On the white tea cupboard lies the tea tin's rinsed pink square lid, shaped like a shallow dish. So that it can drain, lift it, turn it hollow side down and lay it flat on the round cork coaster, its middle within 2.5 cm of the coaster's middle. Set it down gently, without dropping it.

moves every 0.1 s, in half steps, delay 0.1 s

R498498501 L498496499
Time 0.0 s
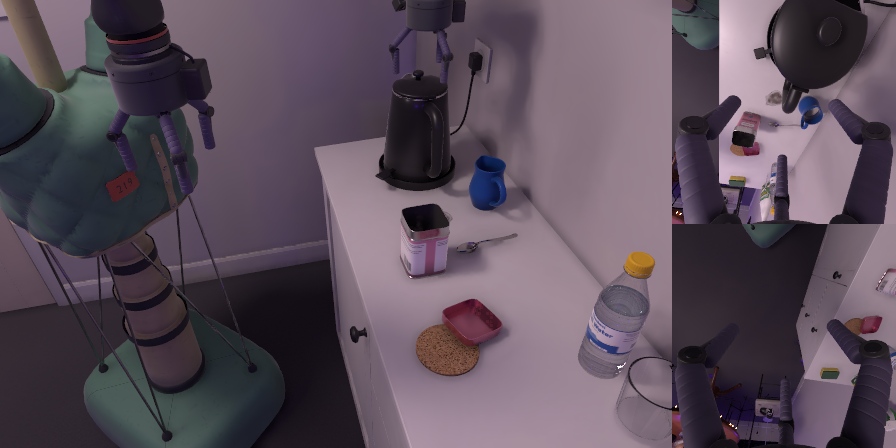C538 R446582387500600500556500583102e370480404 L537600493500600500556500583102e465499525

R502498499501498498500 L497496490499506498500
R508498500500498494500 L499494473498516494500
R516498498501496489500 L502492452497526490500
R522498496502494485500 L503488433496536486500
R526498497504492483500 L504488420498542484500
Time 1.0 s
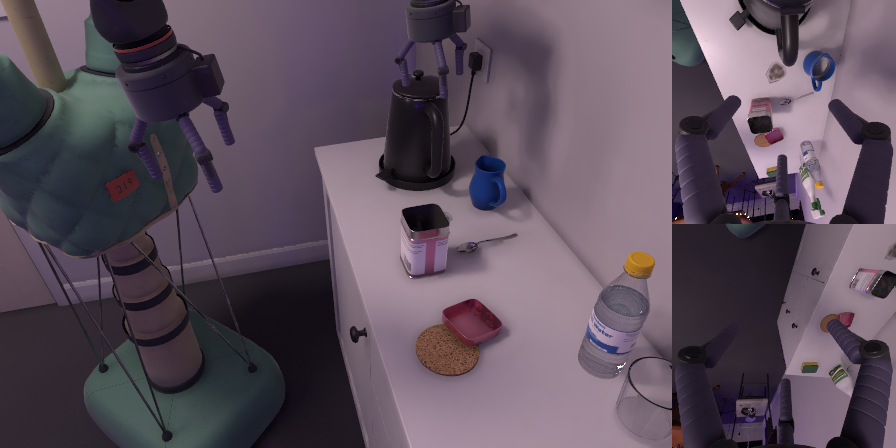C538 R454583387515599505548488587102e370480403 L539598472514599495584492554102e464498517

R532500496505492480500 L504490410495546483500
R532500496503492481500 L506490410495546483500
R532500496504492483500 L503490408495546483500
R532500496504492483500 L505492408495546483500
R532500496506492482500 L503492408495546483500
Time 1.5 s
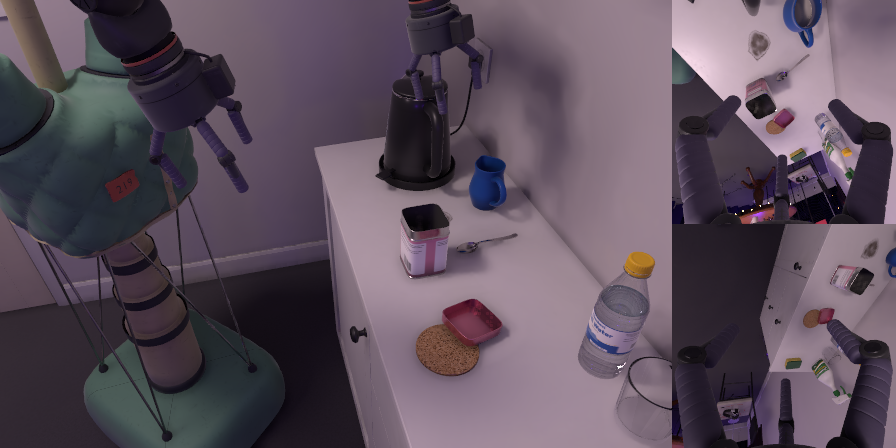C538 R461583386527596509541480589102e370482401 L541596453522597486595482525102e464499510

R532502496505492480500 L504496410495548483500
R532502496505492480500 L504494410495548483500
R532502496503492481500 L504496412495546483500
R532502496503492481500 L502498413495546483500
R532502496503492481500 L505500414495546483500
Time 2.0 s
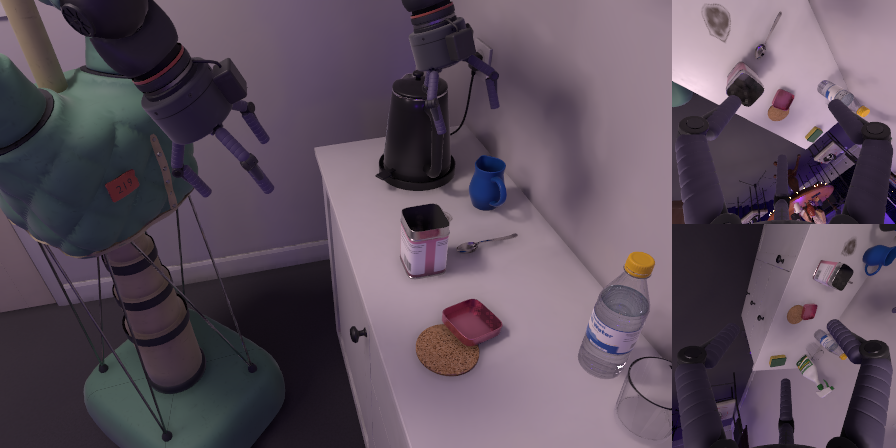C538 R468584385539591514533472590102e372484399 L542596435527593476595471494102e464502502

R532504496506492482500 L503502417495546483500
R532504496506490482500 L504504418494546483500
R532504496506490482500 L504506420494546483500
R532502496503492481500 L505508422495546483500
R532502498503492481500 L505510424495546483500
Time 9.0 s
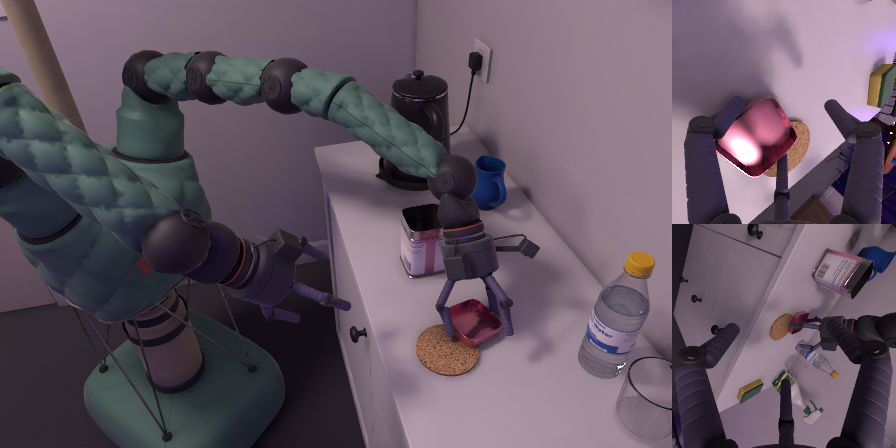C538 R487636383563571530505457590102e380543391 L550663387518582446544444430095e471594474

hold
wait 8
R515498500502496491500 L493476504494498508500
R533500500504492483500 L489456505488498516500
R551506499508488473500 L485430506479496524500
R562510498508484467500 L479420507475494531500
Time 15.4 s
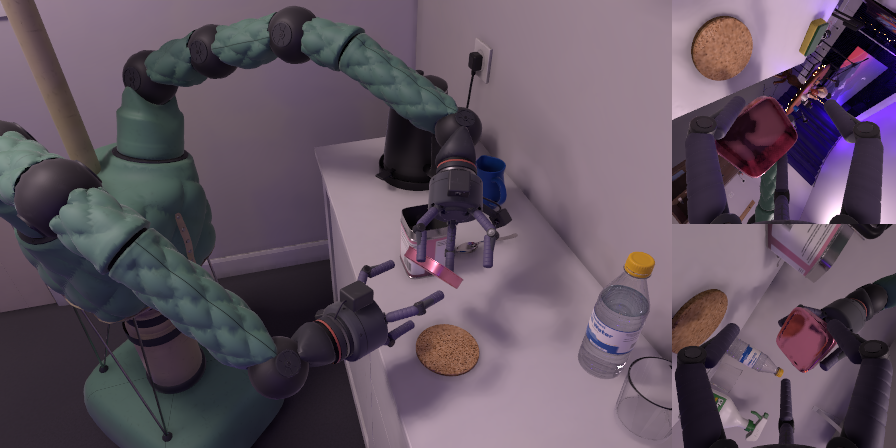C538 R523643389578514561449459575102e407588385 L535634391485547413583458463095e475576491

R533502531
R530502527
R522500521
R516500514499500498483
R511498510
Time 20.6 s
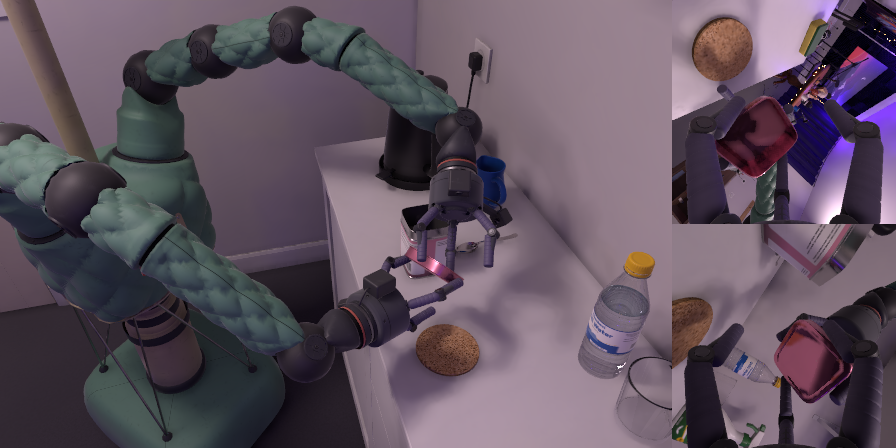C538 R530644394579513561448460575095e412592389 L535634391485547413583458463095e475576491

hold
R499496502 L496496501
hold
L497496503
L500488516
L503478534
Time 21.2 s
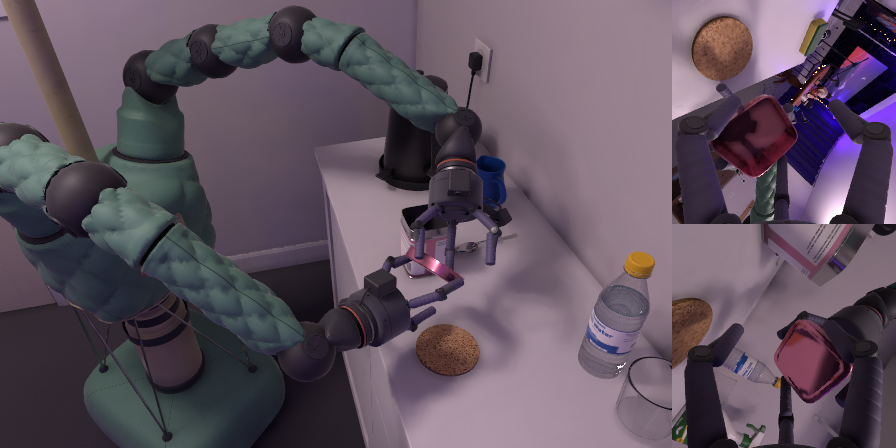C538 R530644395578513561448460576095e412592389 L535634391485547413583458463102e475576491

R498496501492498500500 L507466560
R498498499482496503500 L512454579
R499498496469492502500 L514446595
R501500496462488504500 L517440605
R502500493455486503500 L517440605
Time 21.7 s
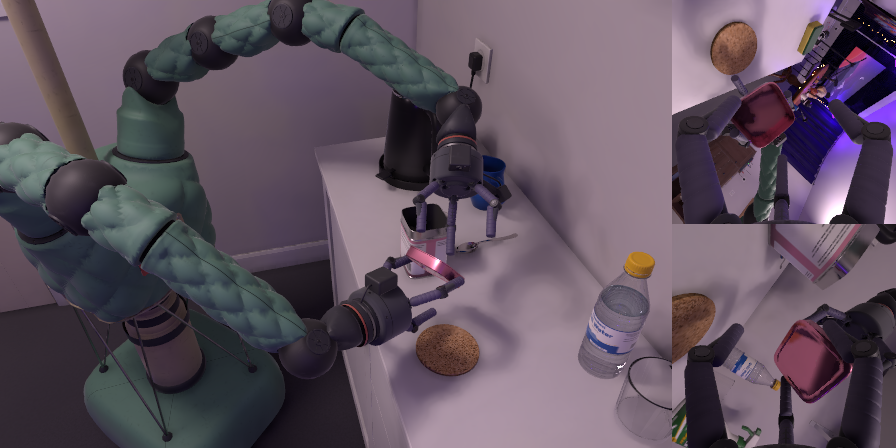C538 R530644394577518561447465577095e412591389 L537628403485547413583458463102e475569499

R502500493453484504500 L513444600
R504498491453484504500 L511452582
R502498491453484504500 L508462564
R504496491453486504500 L504474540
R503496489453486504500
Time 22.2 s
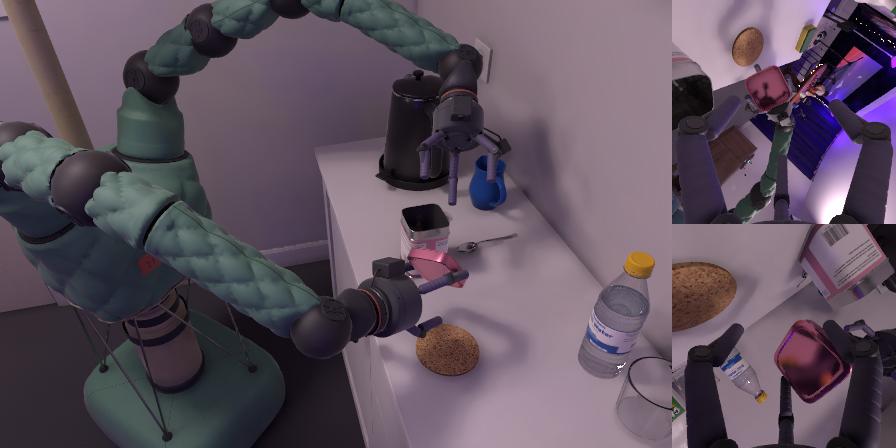C538 R531645393570539560439489578095e414589391 L540617421485546413583458463102e473561510

R503494487452486504500
R503496487452484504500
R503496487452484504500
R503496489453484504500
R503498489453486504500
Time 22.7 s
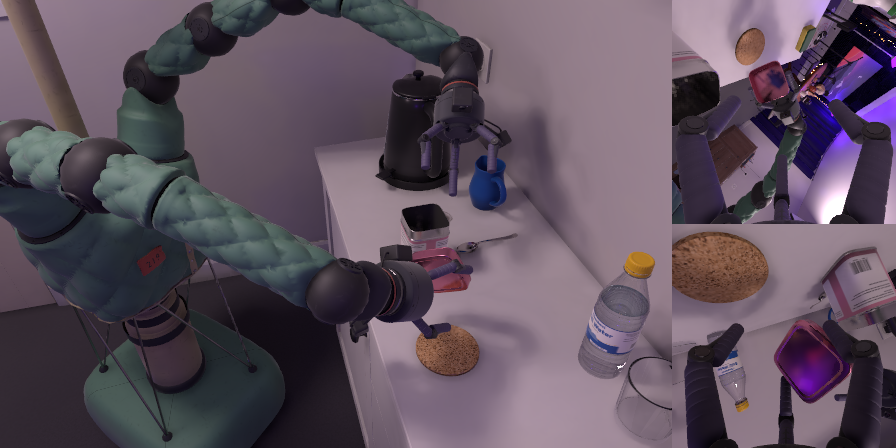C538 R533645390562561550430515570095e417586396 L541616424485547413583458463102e473561512

R503498487453486502500
R503496487453486502500
R505496486451484502500
R503500487452484504500
R505502486452484504500
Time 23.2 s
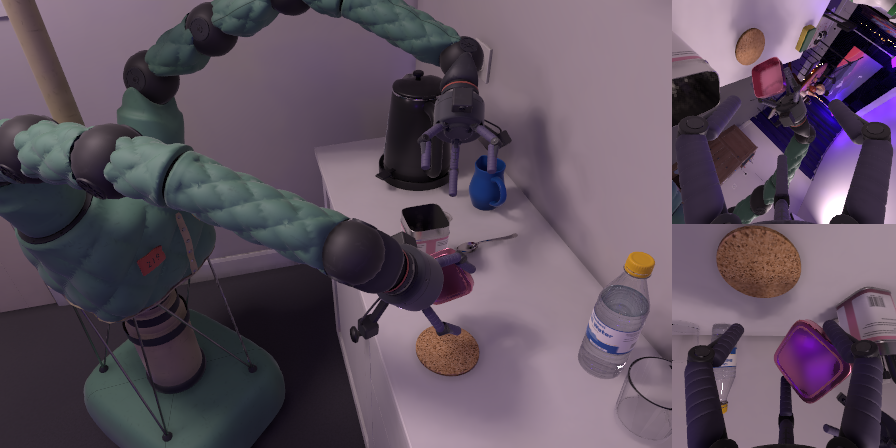C538 R534645388557574535424532556095e419584400 L541616424485547413583458463102e473561512

R503504487453486504500
R503504487453486504500
R503504487453486504500
R503506487453484502500
R503508487453484502500
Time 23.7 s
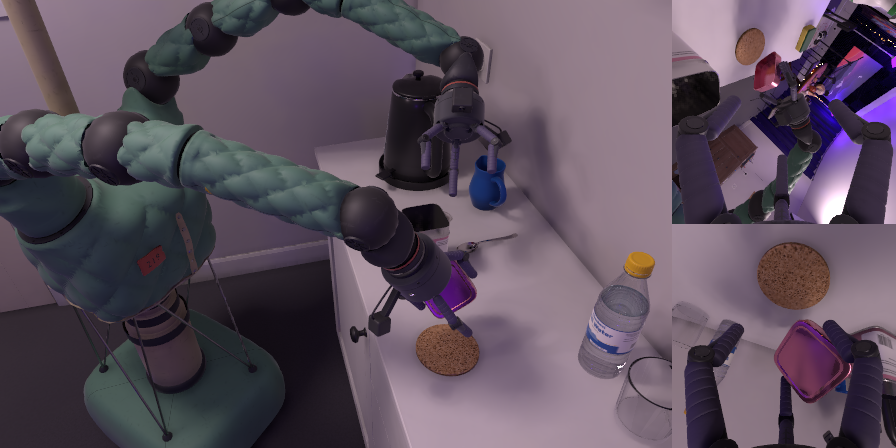C538 R536647385552584514418545534095e421582405 L541616424485547413583458463102e473561512

R503510487451484502500
R503512487452486504500
R503514489452486504500
R503514489453486504500
R503514489453484502500
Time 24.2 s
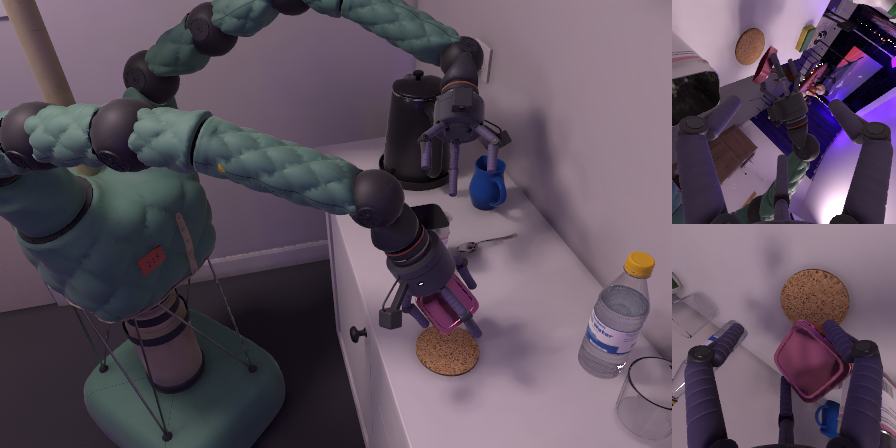C538 R537650382550586491414550508095e423580410 L541616424485547413583458463102e473561512

R501516489453484502500
R501518489453484502500
R502518491453486504500
R502518491452486504500
R500520492453486504500
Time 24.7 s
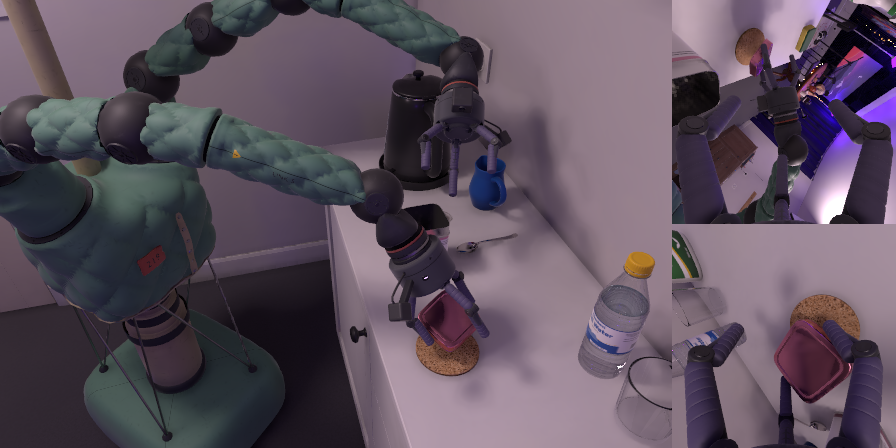C538 R538654380550581469414547483095e424580414 L541616424485547413583458463102e473561512

R500520494455486501500
R498516494463488501500
R499514496469490502500
hold
R498502499490496501500
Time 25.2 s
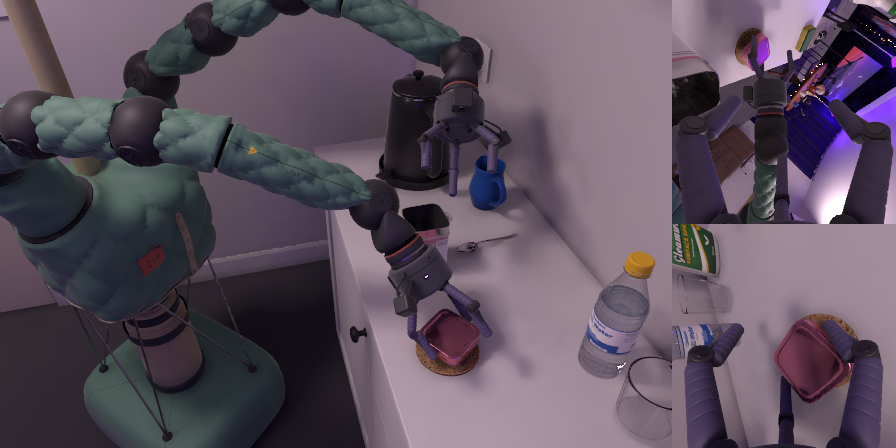C538 R539658379552570452415538462095e425584418 L541616424485547413583458463102e473561512

hold
hold
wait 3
R494496500
R493496498 L495496497
hold
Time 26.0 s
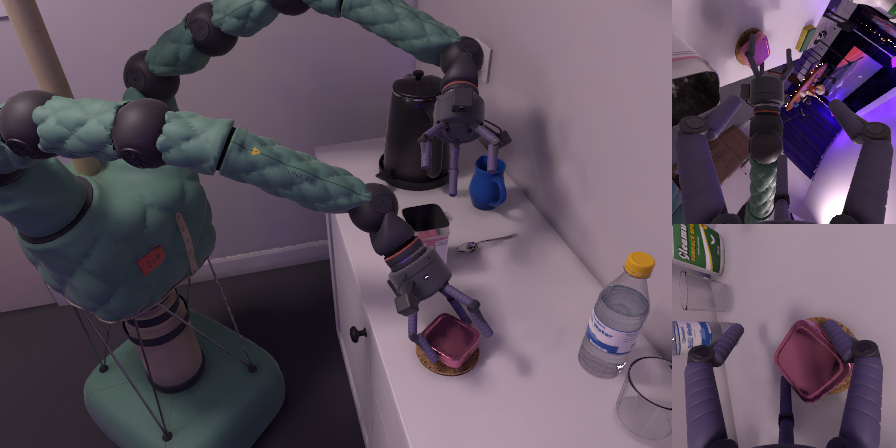C538 R539659379553568450416536459095e425585418 L541616424485547413583458463102e473561512

hold
hold
R496496499
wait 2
R496498499
R496502499
R496506499502500499500
R496508499
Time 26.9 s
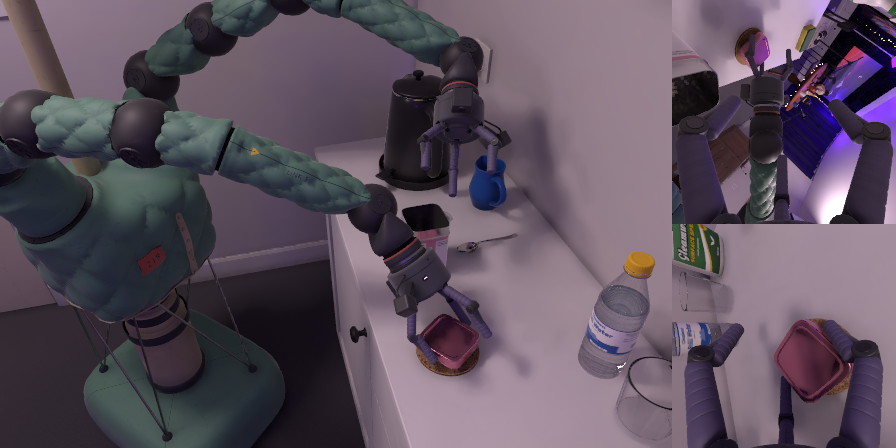C538 R539659378553568450416536459095e425585418 L541616424485547413583458463102e473561511

R496508501
R496508501
R496510501
R496510501
R496512501
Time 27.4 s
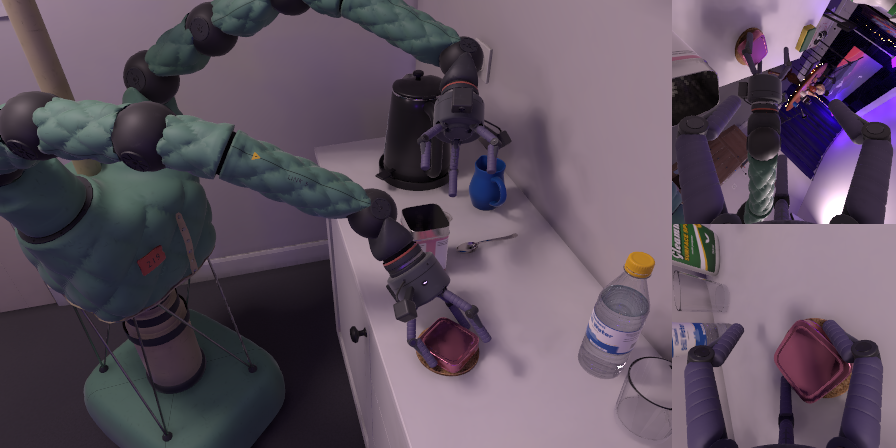C538 R539661378553569450416536460095e425586418 L541616424485547413583458463102e473561511

R496496501
hold
hold
hold
hold
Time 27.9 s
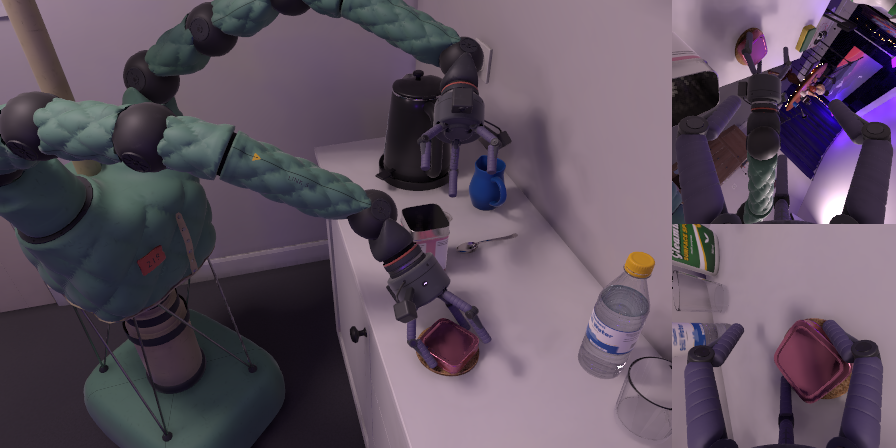C538 R539661378553569450416536460095e425586418 L541616424485547413583458463102e473561511

hold
R496496499502500499510
hold
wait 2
R498496501
hold
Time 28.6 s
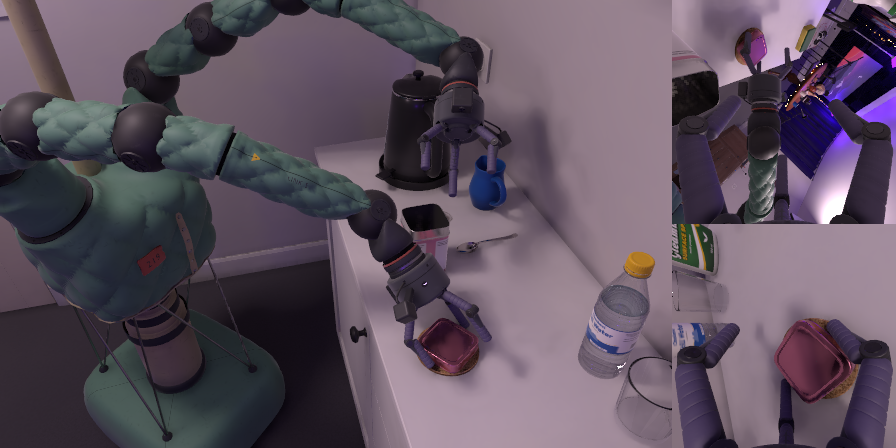C538 R539662378553569451416536460102e425586418 L541616424485547413583458463102e473561511

R493492504
R485480512
R473460522
R461436533
R454414539
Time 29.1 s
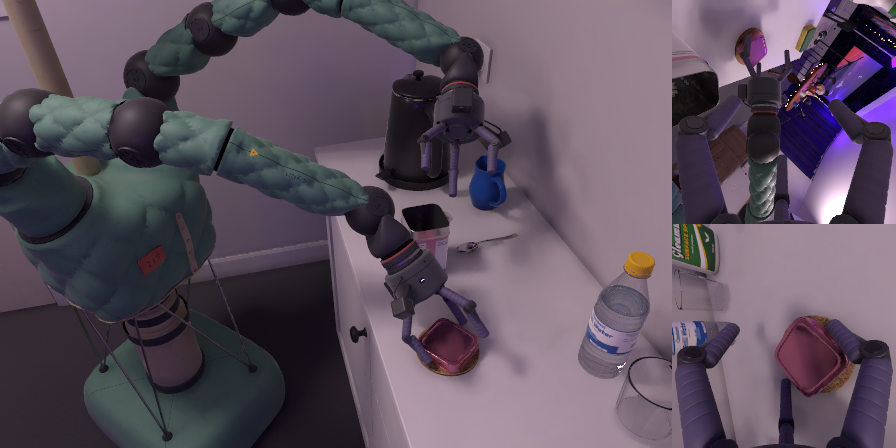C538 R537660380553569451416536460102e424583418 L541616424485547413583458463102e473561511

R449402544
R453406543
R460422535
R469444525
R481466513
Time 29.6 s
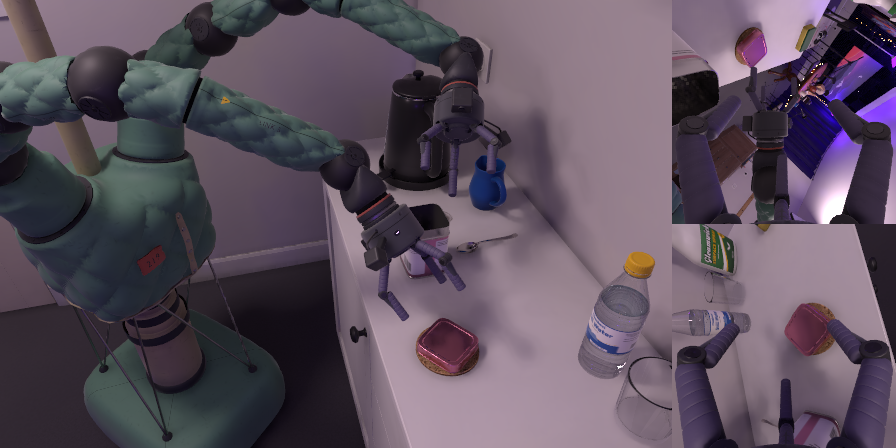C538 R528641388554569451416537460102e414563420 L541616424485547413583458463102e473561511

hold
hold
hold
hold
hold
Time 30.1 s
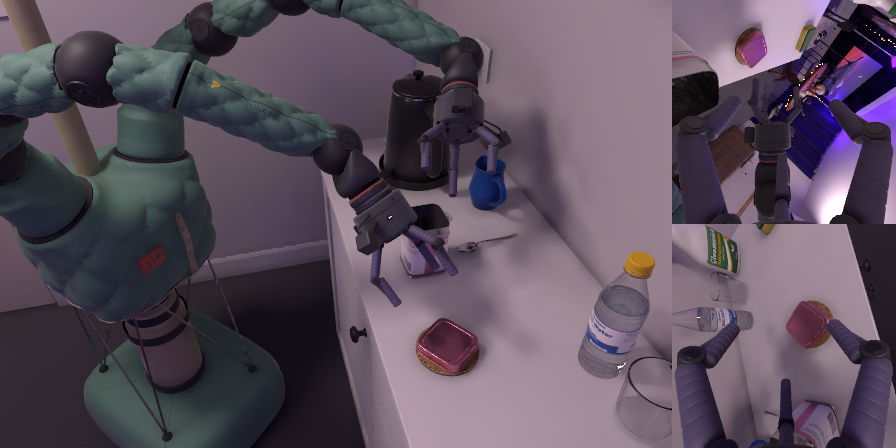C538 R527639389553569451416536460102e414561420 L541616424485547413583458463102e473561511

hold
hold
hold
hold
hold
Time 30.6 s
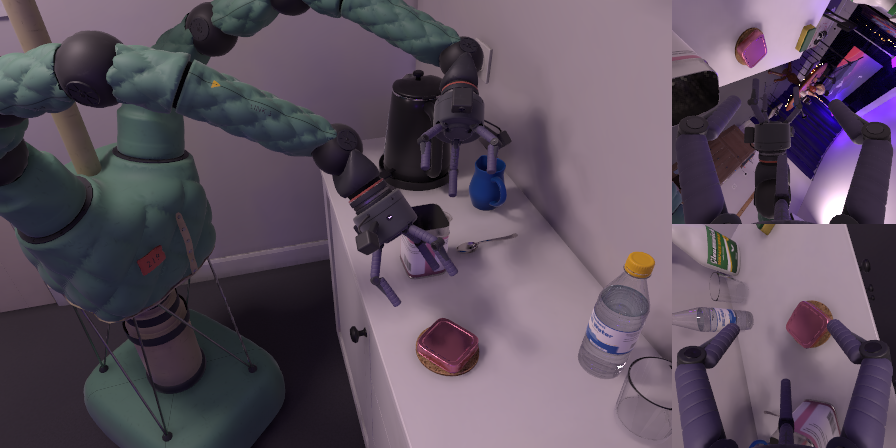C538 R527639389553569451416536460102e414561420 L541616424485547413583458463102e473561511

done
